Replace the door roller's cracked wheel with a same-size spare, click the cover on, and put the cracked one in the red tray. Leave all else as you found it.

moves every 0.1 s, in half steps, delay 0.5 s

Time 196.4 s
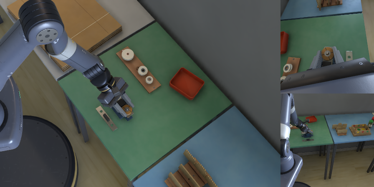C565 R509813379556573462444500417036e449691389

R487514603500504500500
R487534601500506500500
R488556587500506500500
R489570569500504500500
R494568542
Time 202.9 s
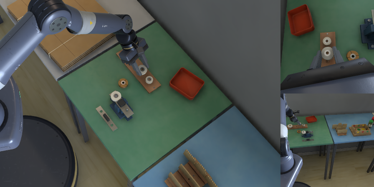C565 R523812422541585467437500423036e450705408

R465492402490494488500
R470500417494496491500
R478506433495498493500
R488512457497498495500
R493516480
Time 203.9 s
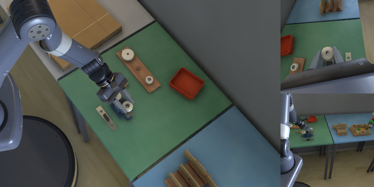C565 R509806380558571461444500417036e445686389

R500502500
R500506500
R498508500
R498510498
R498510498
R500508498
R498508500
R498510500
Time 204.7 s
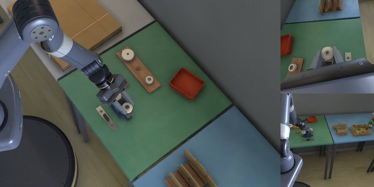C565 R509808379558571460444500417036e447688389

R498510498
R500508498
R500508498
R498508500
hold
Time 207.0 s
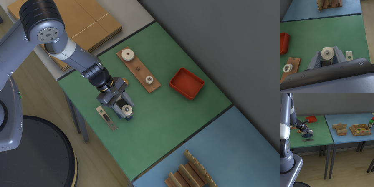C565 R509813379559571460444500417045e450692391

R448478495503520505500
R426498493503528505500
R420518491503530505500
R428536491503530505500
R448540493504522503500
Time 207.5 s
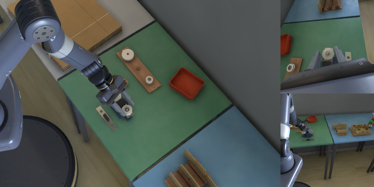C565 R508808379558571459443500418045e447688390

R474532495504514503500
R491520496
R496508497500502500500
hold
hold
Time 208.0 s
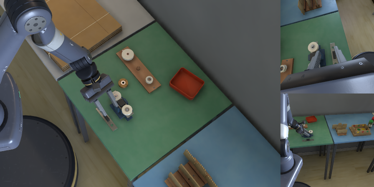C565 R491810378544574450425500434045e442686394

R500502498500500500480
R506510491
R511522484
R511532486
R505534493
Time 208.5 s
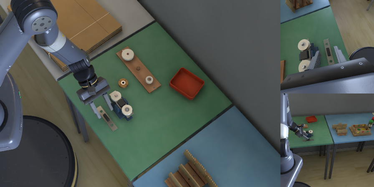C565 R487815377540575448421500439045e444689396

R500526498
R498516498
hold
hold
R500500500502500500475
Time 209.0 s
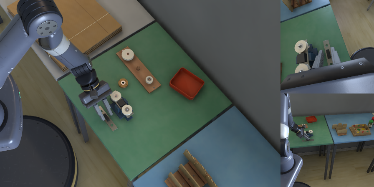C565 R489819375540575447421500439025e448693396

hold
R498500498500500500500
hold
hold
hold
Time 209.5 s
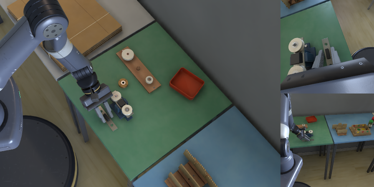C565 R489823375540575448421500439025e451697397

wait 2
R498482498
R500460500
R509436506
R520422514
R536426527
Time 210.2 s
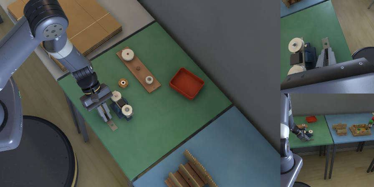C565 R489823375540575448421500439009e451696397

R548442537
R552470538
R546494535
R529512522
R512516510
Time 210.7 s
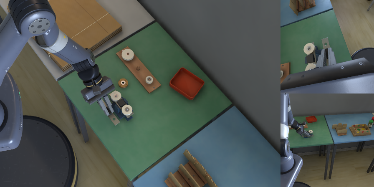C565 R493809377540575448421500439009e444687393

R502510500
hold
hold
hold
hold
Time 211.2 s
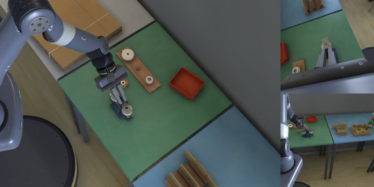C565 R504805386540575448421500439009e443687395

R498502500
R496504499
R498506500
R498508498
R498510498
R498510498
R498510500
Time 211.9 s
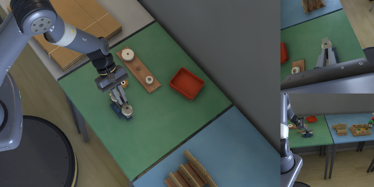C565 R504807386540575448421500439009e444689395

R498516500
R498518498
R498524498
R498528498
R498532498
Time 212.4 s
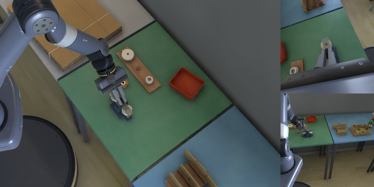C565 R504808386540575448421500439009e445690396

R500500498502500502500
hold
hold
hold
hold
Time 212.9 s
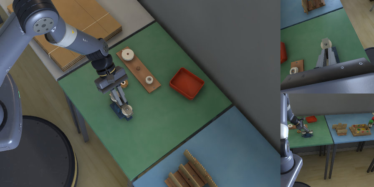C565 R504809386541574447421501439009e446691397

hold
R498498500502500502500
hold
hold
R498498498502500502516
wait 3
R498496500502500500527
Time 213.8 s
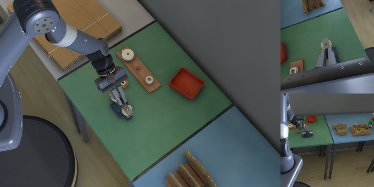C565 R504809386541574447421500439009e445690396

R498484500
R499472506500498500500
R499474530498494500500
R500484557496492497500
R501500582493486495500
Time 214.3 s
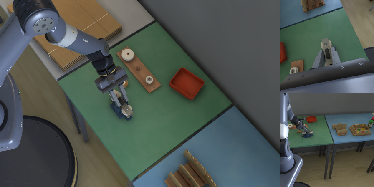C565 R504809386540575448421500439025e445690396

R501514596493482493500
R502530590495482493500
R501540573495486495500
R500538545496490497500
R501530518498494498500
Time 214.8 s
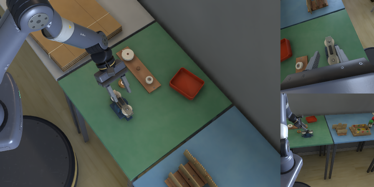C565 R504804392543574449423500436052e442688398

R500516502
hold
R498498498
hold
R500500498
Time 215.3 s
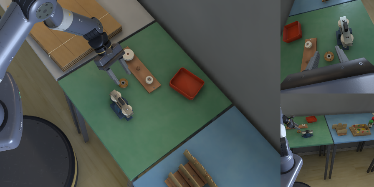C565 R504812413553569451432499426052e441698412

R501514496
R503528494
R503538494
R501538496
R500528498
R498514498
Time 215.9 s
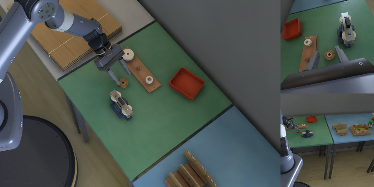C565 R504814414554569451433500426052e441700414

R498506498
hold
hold
R498498498500500500460
R498498498500500500460
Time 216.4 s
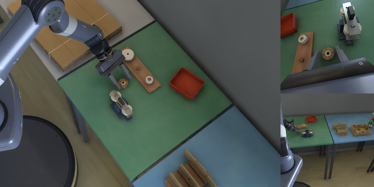C565 R505823414554569451433500426052e445707416

R498498498500500500460
R498498498502500500460
R498498498502500500490
R500498498500500500490
R500500498500500500490
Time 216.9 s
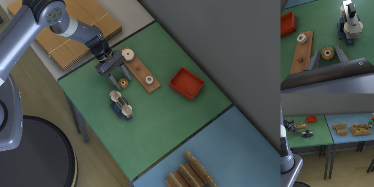C565 R505824414554569451433500426047e445708416

hold
hold
hold
hold
R506480499500498500500
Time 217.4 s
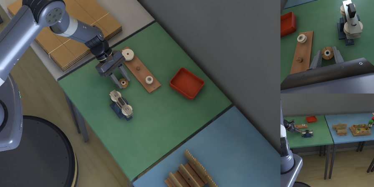C565 R505824414554569452433500426036e445708416

R518460499
R551452499500496500500
R586456499500492500500
R608462501500488498500
R609472502500488498500
R611480502502488500500
R611486502502486500500
R613490503500486498500
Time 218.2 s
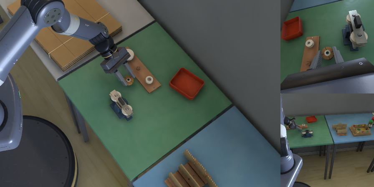C565 R513816414555569453435499424036e445704413

R613494504500486498500
R609498504500488498500
R599502502500490498500
R571506501
R543508500502496498500
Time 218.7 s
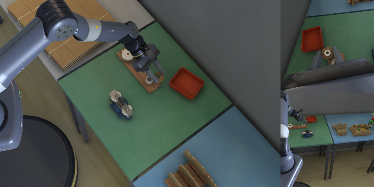C565 R543810415560569460444499417036e454711406

R518506501
hold
R498498500500500500500
hold
R498502498
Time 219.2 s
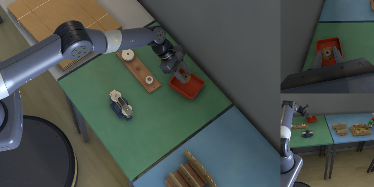C565 R568811415563569464451500413036e464730402

R503518492
R506534489
R504544491
R501542496
R498532500
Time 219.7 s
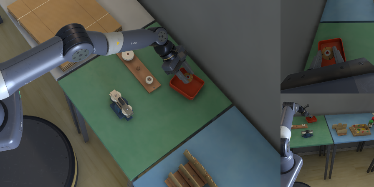C565 R570811416564569465452500412036e465733401

R498520500
R498508500
hold
hold
R498498498
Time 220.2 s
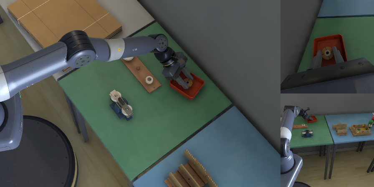C565 R571821414563569465452500412036e466741401

hold
hold
hold
R498498500500500500510
R498498500500500500507
hold
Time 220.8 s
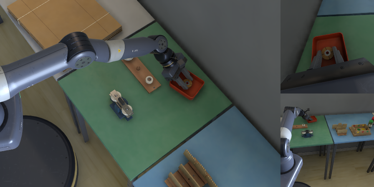C565 R571822414564569465452500412036e466743401

R500498498
R500492498
R498476498
R492452499
R485424505
R474412511500500500527
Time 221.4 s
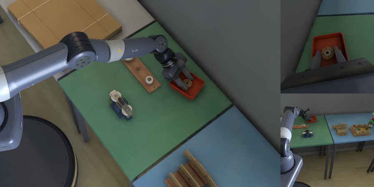C565 R571822414563569465452500412043e466743401

R462420517
R458438519
R467458516
R480476509
R491490502
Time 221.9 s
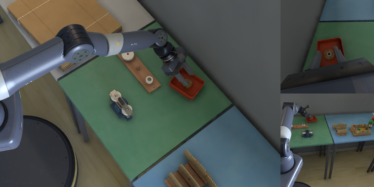C565 R569813415564569465452500412043e465734401

hold
hold
hold
hold
hold
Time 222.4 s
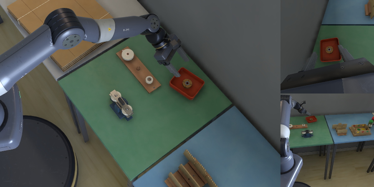C565 R561798419564569465452500412070e459717403

hold
hold
hold
hold
hold
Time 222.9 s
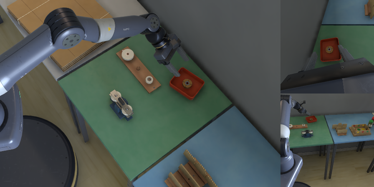C565 R561798420563569465452500412070e459717403

hold
hold
hold
hold
hold
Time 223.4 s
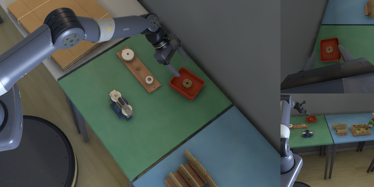C565 R561798420563569465452500412070e459717403

done
